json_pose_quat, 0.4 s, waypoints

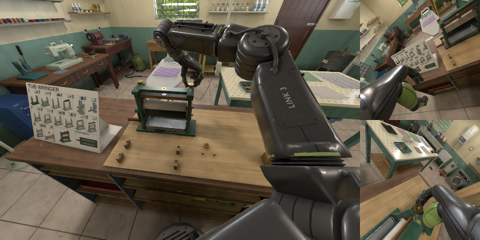R 567 -286 277, 0 0 -100, -15 -99 0, 25, tips 14 27 124, 24 66 126, 6 66 125, -10 43 56, -22 42 51. L 353 331 340, 0 0 -100, -97 26 0, 40, tips 14 -20 124, 24 -74 126, 7 -75 125, -10 -40 66, -22 -40 59. Base. Head -23 42. Camera 99 -31 528, 68 -29 -67, -39 -92 0
{"right": {"position": [0.567, -0.286, 0.277], "rotation": [0.002, 0.997, -0.075, -0.001], "gripper": 0.025, "thumb": [0.014, 0.027, 0.124], "index": [0.024, 0.066, 0.126], "middle": [0.006, 0.066, 0.125], "ring": [-0.010, 0.043, 0.056], "little": [-0.022, 0.042, 0.051]}, "left": {"position": [0.353, 0.331, 0.340], "rotation": [0.003, 0.610, -0.793, 0.000], "gripper": 0.040, "thumb": [0.014, -0.020, 0.124], "index": [0.024, -0.074, 0.126], "middle": [0.007, -0.075, 0.125], "ring": [-0.010, -0.040, 0.066], "little": [-0.022, -0.040, 0.059]}, "base": [0.000, 0.000, 0.000], "head": [-0.402, 0.733]}

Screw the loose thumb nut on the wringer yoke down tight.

{"right": {"position": [0.568, -0.285, 0.277], "rotation": [-0.002, 0.997, -0.076, -0.003], "gripper": 0.030, "thumb": [0.014, 0.024, 0.124], "index": [0.024, 0.070, 0.126], "middle": [0.007, 0.070, 0.125], "ring": [-0.010, 0.042, 0.060], "little": [-0.021, 0.039, 0.054]}, "left": {"rotation": [0.003, 0.610, -0.793, 0.001], "thumb": [0.015, -0.019, 0.124], "ring": [-0.010, -0.040, 0.065], "little": [-0.021, -0.040, 0.059]}, "head": [-0.399, 0.733]}
